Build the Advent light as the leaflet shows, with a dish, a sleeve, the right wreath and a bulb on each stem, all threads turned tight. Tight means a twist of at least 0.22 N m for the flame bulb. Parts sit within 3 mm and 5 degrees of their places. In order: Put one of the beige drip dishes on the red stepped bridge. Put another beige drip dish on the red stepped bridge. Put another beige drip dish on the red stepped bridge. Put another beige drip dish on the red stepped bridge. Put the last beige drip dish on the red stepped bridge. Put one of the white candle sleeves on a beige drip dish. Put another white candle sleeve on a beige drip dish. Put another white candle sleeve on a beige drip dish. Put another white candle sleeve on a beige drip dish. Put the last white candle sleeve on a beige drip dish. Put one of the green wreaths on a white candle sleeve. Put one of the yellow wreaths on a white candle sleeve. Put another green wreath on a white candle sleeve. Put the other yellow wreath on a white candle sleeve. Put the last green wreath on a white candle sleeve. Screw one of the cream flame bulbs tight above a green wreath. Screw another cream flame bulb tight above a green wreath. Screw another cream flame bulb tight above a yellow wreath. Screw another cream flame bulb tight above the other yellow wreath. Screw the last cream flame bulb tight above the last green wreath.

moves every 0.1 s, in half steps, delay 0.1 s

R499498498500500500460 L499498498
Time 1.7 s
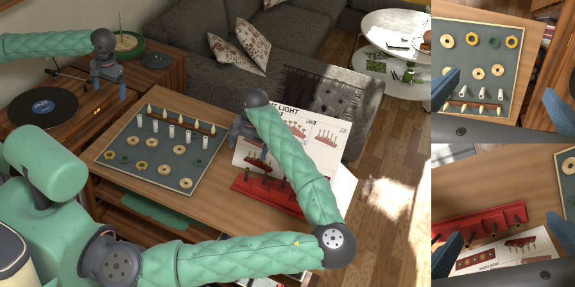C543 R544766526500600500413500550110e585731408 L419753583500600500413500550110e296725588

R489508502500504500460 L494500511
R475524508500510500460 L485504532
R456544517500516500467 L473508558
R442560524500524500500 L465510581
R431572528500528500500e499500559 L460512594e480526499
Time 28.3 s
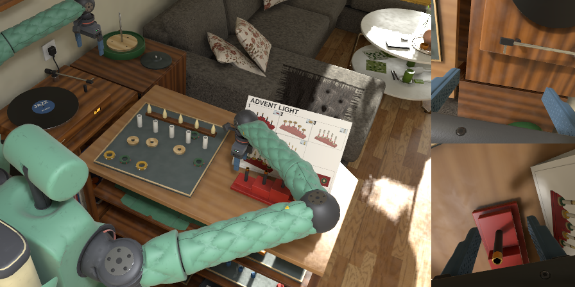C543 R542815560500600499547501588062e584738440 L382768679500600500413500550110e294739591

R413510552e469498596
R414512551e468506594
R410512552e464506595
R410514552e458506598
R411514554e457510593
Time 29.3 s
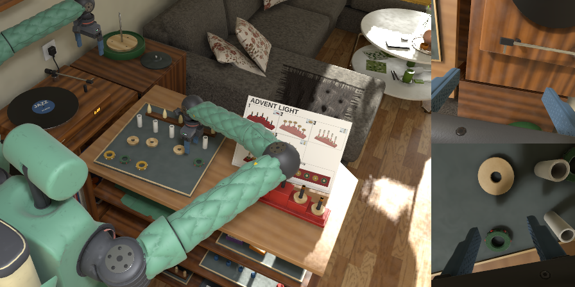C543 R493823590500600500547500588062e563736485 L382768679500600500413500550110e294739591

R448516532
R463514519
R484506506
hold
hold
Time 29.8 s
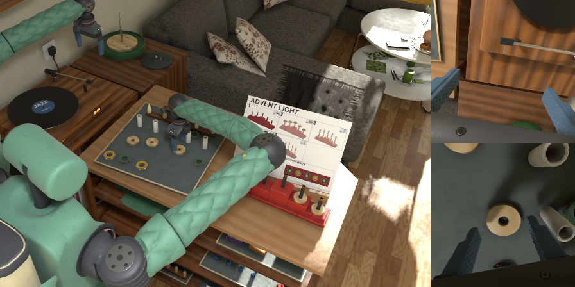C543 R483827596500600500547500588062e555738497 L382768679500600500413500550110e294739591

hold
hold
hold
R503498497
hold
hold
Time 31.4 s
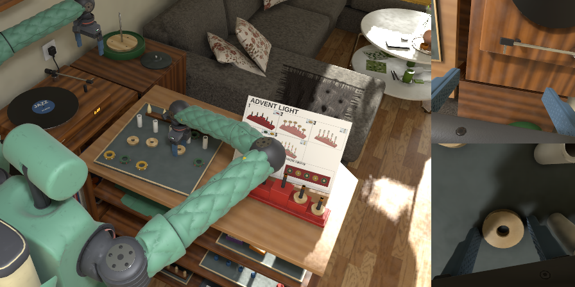C543 R483836596500600500547500589058e555743498 L382768679500600500413500550110e294739591

hold
hold
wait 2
R505476496
R513456491
R540450473e519484473
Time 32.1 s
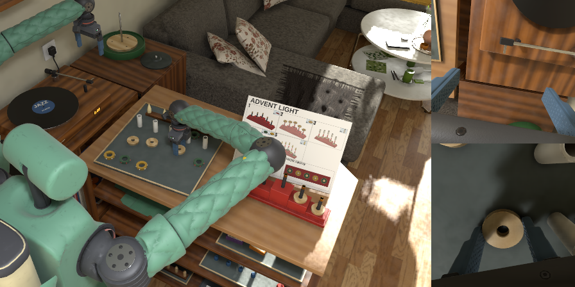C543 R483834596500600500547500589050e556742497 L382768679500600500413500550110e294739591

R567456455e536484450
R581460447e544490438
R587462445e544494432
R587464445e541496432
R585464445e537496433
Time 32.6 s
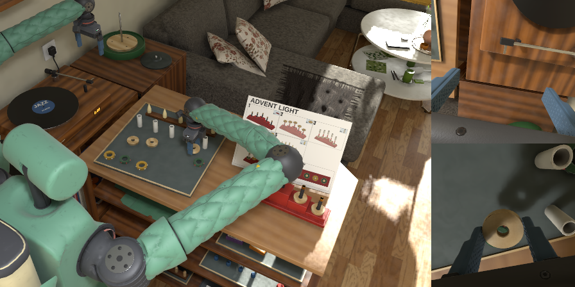C543 R501822585500600501547499589050e567736480 L382768679500600500413500550110e294739591

R583462443
R586460443
R585462445
R589462444e526496429
R586464446
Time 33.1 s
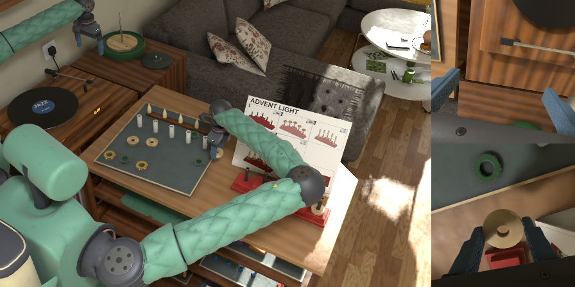C543 R527812569500600501547500589050e579734452 L382768679500600500413500550110e294739591

R586462446
R585464445
R586464443e516504436
R585464445e513504438
R586460443e511508440
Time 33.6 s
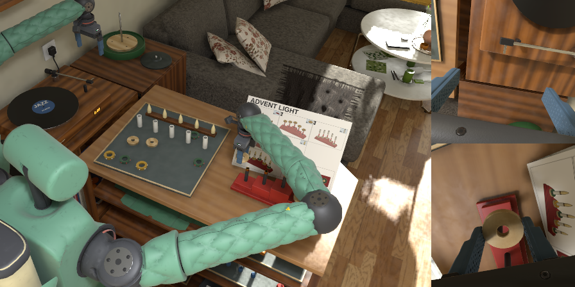C543 R551802554500600500546500589050e585734430 L382768679500600500413500550110e294739591

R585464445e508508445
R587462445e506506447
R585464445e505508451
R586464443e505512454
R583472446e503510460
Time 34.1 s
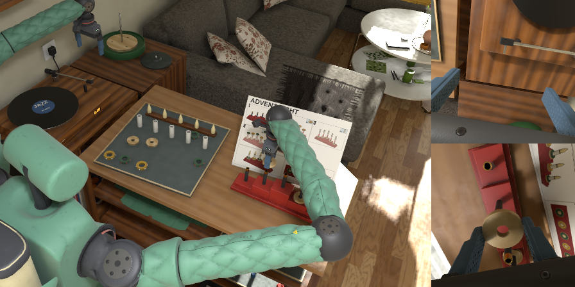C543 R572794541500600500546500589050e587736414 L382768679500600500413500550110e294739591

R576482453
R555494463
R537504476
R516506488
hold
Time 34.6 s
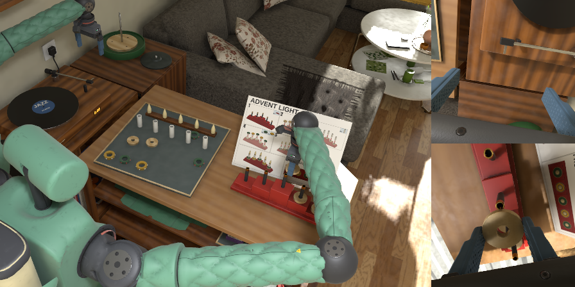C543 R590791530500600500547500589050e587739402 L382768679500600500413500550110e294739591

R499496498
hold
hold
hold
hold
R496498498
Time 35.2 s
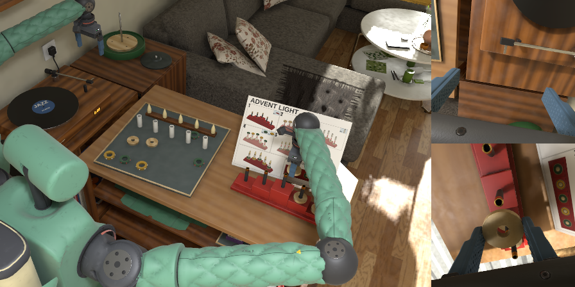C543 R590791530500600500547500588050e587739402 L382768679500600500413500550110e294739591

hold
hold
hold
R491500502
R482506507
R477512510
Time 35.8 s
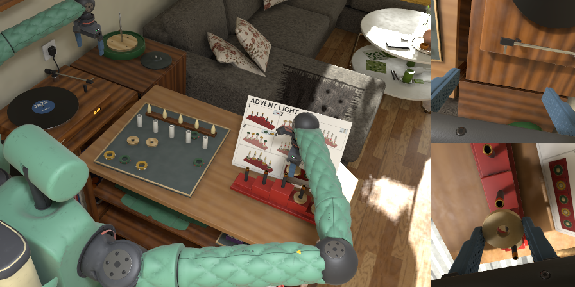C543 R589792530500600500547500589050e587739403 L382768679500600500413500550110e294739591

R477516510
R484516506
R491516502
R496516498
R499514498
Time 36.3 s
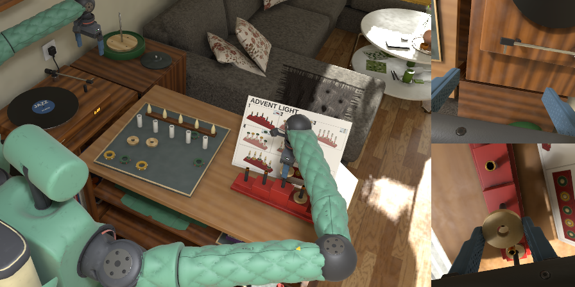C543 R585796532500600500547500589050e588740405 L382768679500600500413500550110e294739591

R499514498
R499518498e500498518
R499532498
R499544498
R500552497
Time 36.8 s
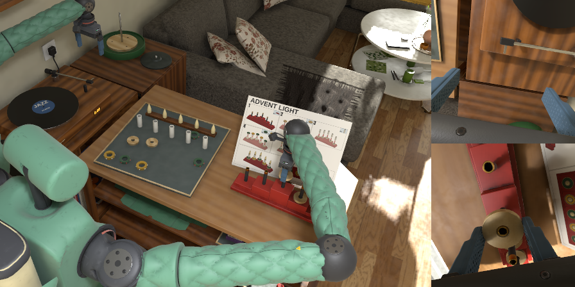C543 R584802533500600500547500589050e588741405 L382768679500600500413500550110e294739591

R500552497
R499542498
R499530498
R499516498
R499508498500500500512
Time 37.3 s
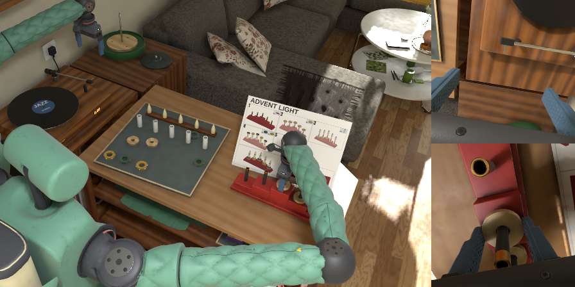C543 R584816532500600500547500588050e589746406 L382768679500600500413500550110e294739591

hold
hold
hold
hold
hold
R494478500
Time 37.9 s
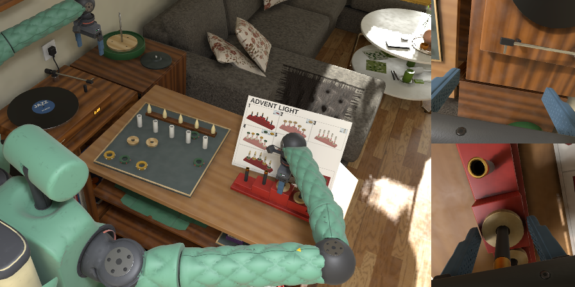C543 R584817533500600500547500588062e589746406 L382768679500600500413500550110e294739591

R486462505e497480521
R457470521
R429490538
R413504547
R410508549e493484580
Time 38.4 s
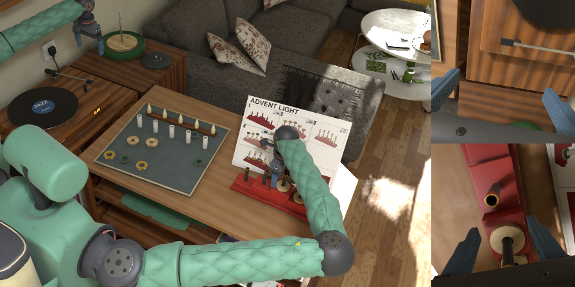C543 R573812539500600500546500589062e588742415 L382768679500600500413500550110e294739591

R409508548
R408506546
R407506549
R409506551e482488592
R409506548e478486593
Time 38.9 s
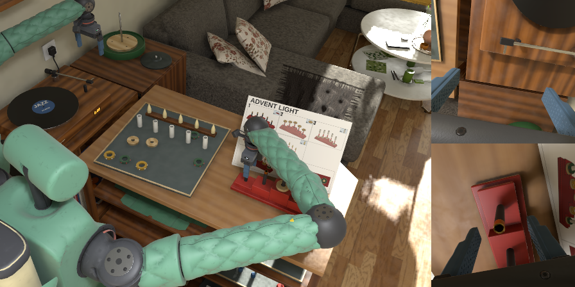C543 R548815553500600500547500588062e585738435 L382768679500600500413500550110e294739591

R409506548e477494592
R412508548e475500590
R412508548e469500596
R409508548e467502596
R410506546e464502593
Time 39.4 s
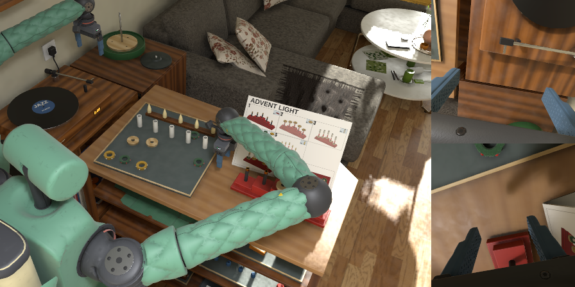C543 R526817565500600499547500589062e579736454 L382768679500600500413500550110e294739591

R409506548e460502594
R409506548e455506595
R412508548e453508592
R410506549e449508590
R410506549e444512591
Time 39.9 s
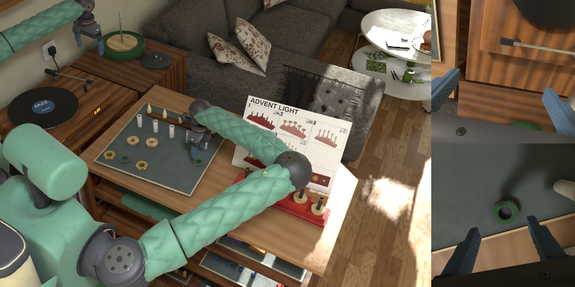C543 R498820581500600499547500588062e566734481 L382768679500600500413500550110e294739591

R410508546e442514588
R410506546e439514585
R410506546e436516582
R410506549e430520585
R413508547e433518575
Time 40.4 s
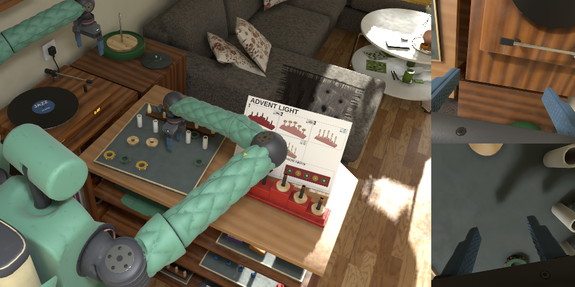C543 R475822593500600499547500588062e553735498 L382768679500600500413500550110e294739591

R416510544
R427512538
R446514526
R465512517
R485506508
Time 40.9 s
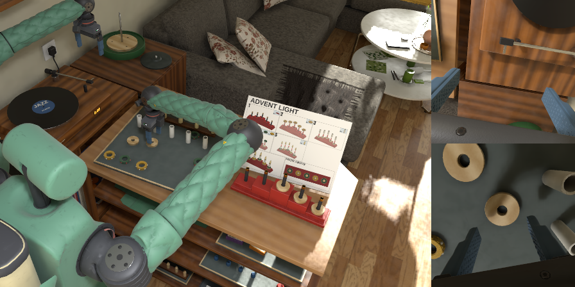C543 R454827605500600499547500588062e536739515 L382768679500600500413500550110e294739591

hold
hold
R500496497
hold
hold
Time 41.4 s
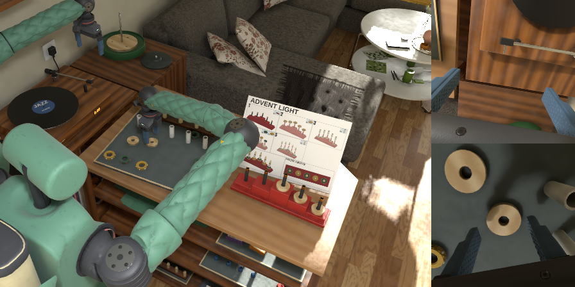C543 R453827606500600500547500589062e536739515 L382768679500600500413500550110e294739591

hold
R503496497
hold
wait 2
R500516497
R502534496
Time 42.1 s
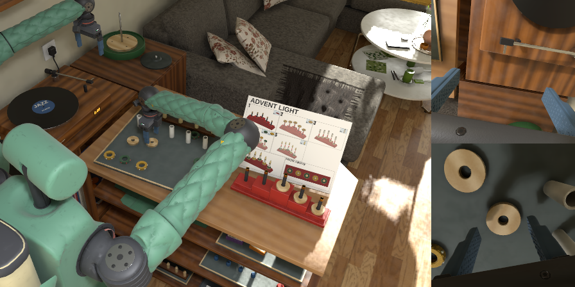C543 R453827606500600500547500589062e536739515 L382768679500600500413500550110e294739591

R502536496
R502526499
R500514497
hold
hold
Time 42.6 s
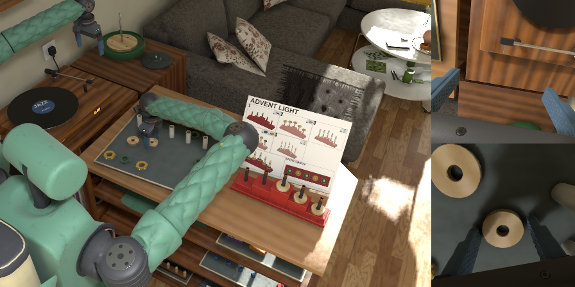C543 R453836606500600500547500588062e536744516 L382768679500600500413500550110e294739591

R502496499500500500479
hold
hold
hold
hold
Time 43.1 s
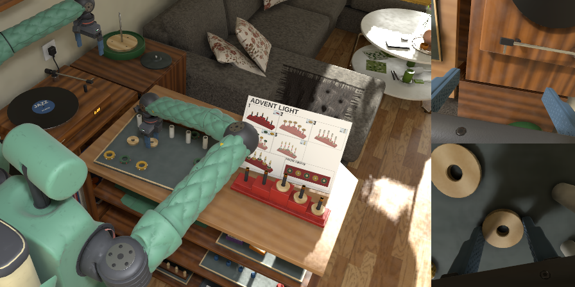C543 R453835606500600500547500588051e536744516 L382768679500600500413500550110e294739591

hold
R503476495
R512458489
R540454476e524480476
R571462459
R586466449
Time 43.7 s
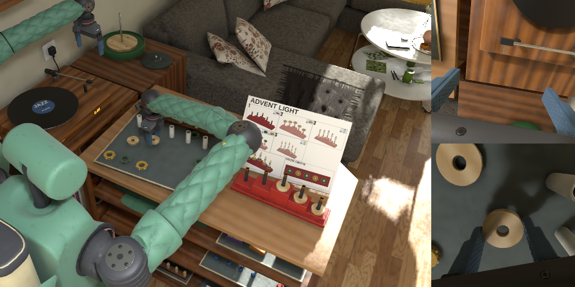C543 R457829604500600500547500588051e539739513 L382768679500600500413500550110e294739591

R590470448
R588468449
R587470448e553490436
R587470448
R590468448
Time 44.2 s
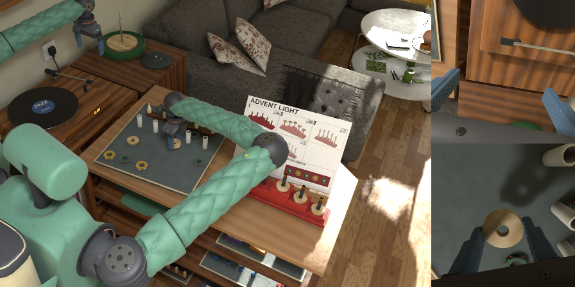C543 R483820589500600500546500589051e560734488 L382768679500600500413500550110e294739591

R588470449
R588470449e543498431
R590470448e540496428
R589470446e538498427
R587470448
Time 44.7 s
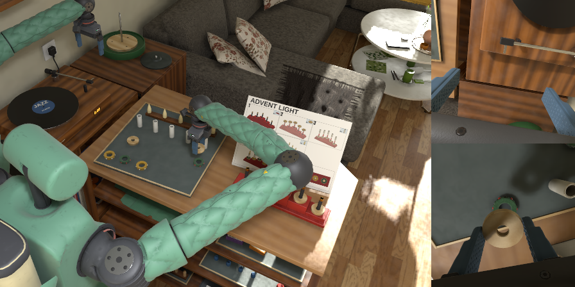C543 R506813576500600500547500588051e571732470 L382768679500600500413500550110e294739591

R588470449
R592470447
R592470447e525506431
R587470448e522504431
R587470448e519508436
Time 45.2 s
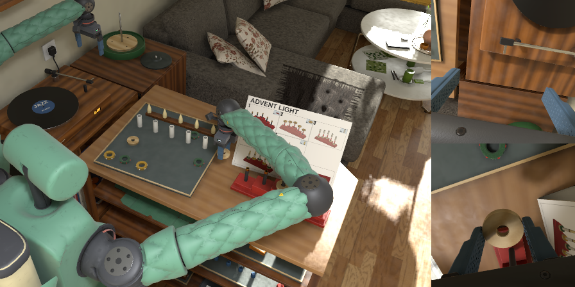C543 R530806562500600500546500589051e581732447 L382768679500600500413500550110e294739591

R588470449e517512437
R590470448e514510437
R590472448e511508440
R590470448
R586476449
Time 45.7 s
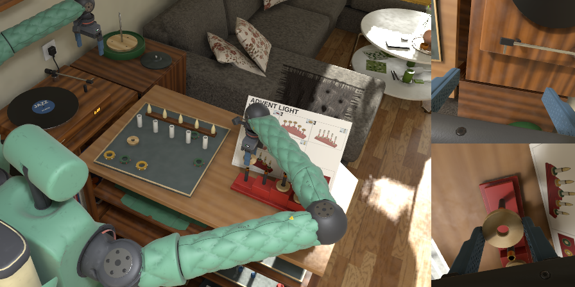C543 R557798547500600500547500589051e586735421 L382768679500600500413500550110e294739591

R577488454
R558500466
R537508478e502508490
R516506488e500500503
hold
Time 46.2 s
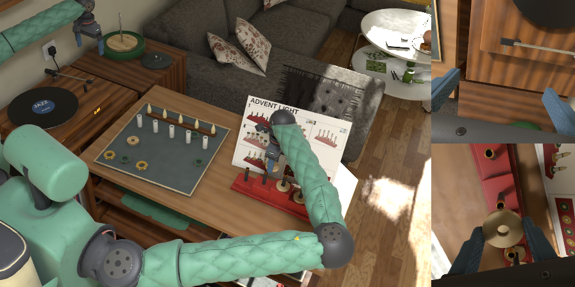C543 R573797539500600500546500589051e587738412 L382768679500600500413500550110e294739591

hold
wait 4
R499498498
hold
hold
hold
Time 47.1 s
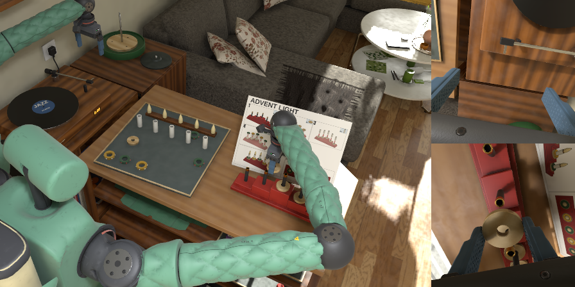C543 R573797538500600500547500589051e587738412 L382768679500600500413500550110e294739591

R490502504
R481508509
R477512510
R478514508
R486516505
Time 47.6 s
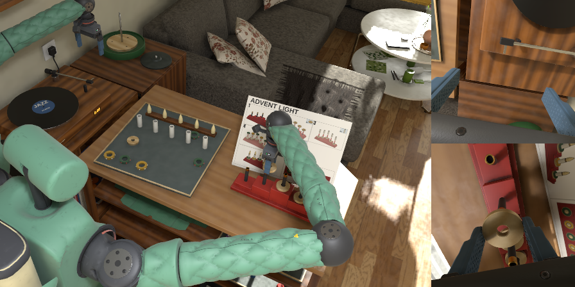C543 R569799540500600499546500589051e587738414 L382768679500600500413500550110e294739591

R491518502
R497516500
R499514498
R500516497
R500520497
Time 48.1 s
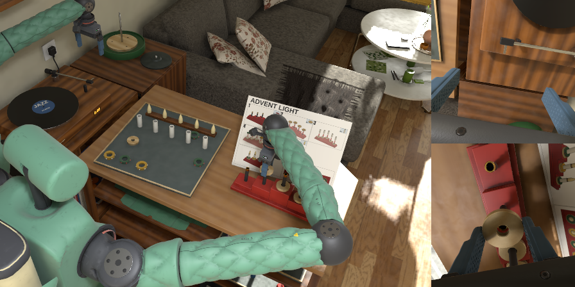C543 R568804541500600500547500588051e587739416 L382768679500600500413500550110e294739591

R500530497
R499542498e502512517
R499552498e502512517
R499552498
R500544497
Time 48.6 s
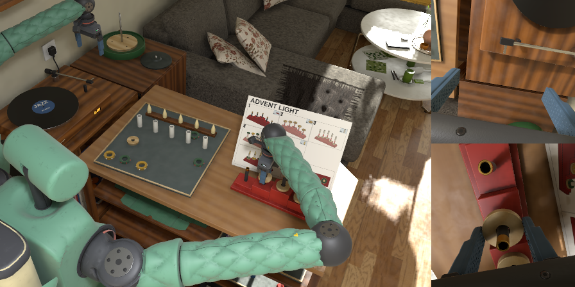C543 R568817541500600499547501588051e588743417 L382768679500600500413500550110e294739591

R500530497
R500516497
R499508498502500499512
hold
hold
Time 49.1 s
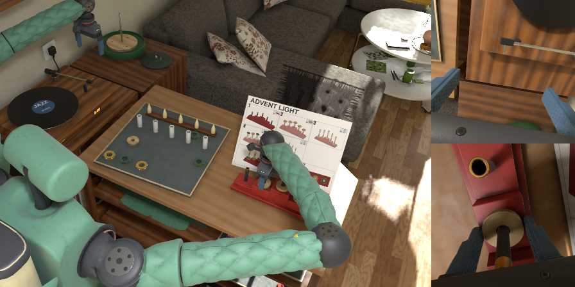C543 R568823541501600500546500589063e588745417 L382768679500600500413500550110e294739591

hold
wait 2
R494478500
R486462505
R458470518e494482542
R427490532e491482566
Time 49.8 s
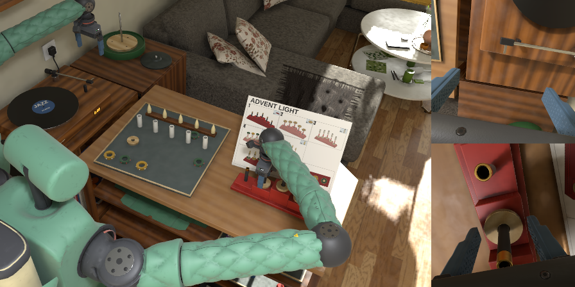C543 R565818542501600500547499588063e588743420 L382768679500600500413500550110e294739591

R409498542e489488581
R406502545e486490587
R405502546e484492588
R405502543e481494588
R406504542501500502500e477492589
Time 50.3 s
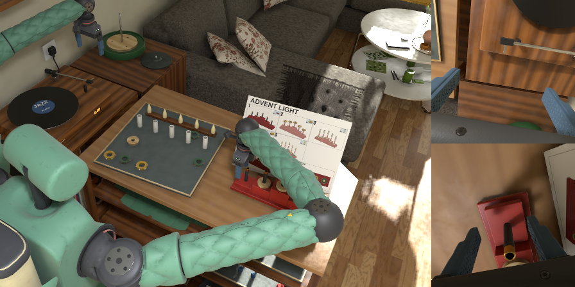C543 R543818553501600500547500588063e585739435 L382768679500600500413500550110e294739591

R408502543
R406502545
R409504542
R406504542e462498594
R406502542e457498596
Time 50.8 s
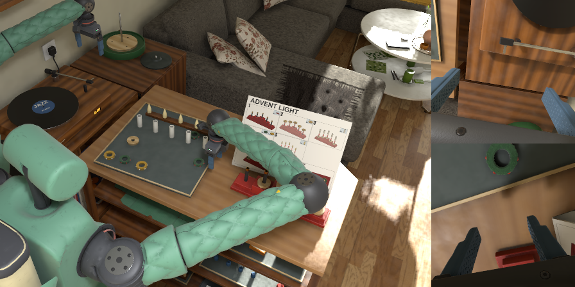C543 R518820566501600500547500588063e578737457 L382768679500600500413500550110e294739591

R409500542e455502592
R408502543e451506593
R406502545e449504590
R408504543e446506587
R408504543e442510588
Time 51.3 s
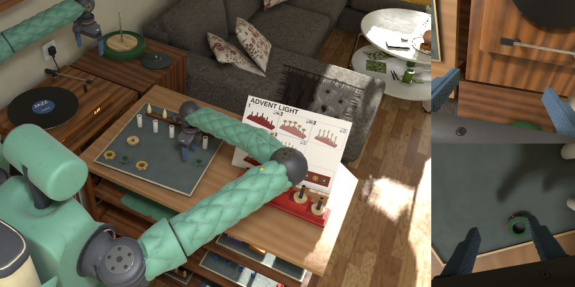C543 R492821578500600500547500588063e566735480 L382768679500600500413500550110e294739591

R408502543e439512585
R409502542e436514582
R408502541e434514579
R409502542e430516577
R406502545e424516577
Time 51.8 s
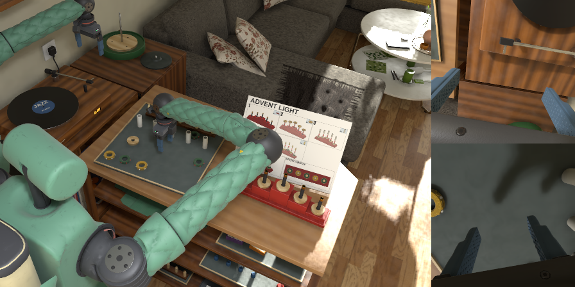C543 R463823592500600500547500588063e546735505 L382768679500600500413500550110e294739591

R409502542
R409502542
R412508539
R424510535
R443512526
